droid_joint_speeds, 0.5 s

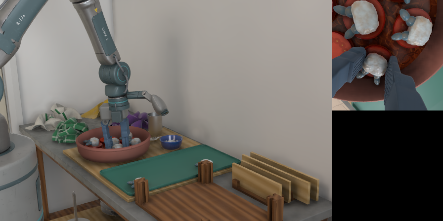R joints -20 37 122 -9 18 149, 464 149 52, 5 -3 -100, 86 -50 6, 37. Torso joints 232. Base. Camera 49 -1374 622, 33 90 -28, 93 -36 -4

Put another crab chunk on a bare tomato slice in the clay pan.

[0.00, -0.03, 0.00, 0.01, 0.03, -0.01, 0.52, 0.000, 0.000, 0.000, 0.000]
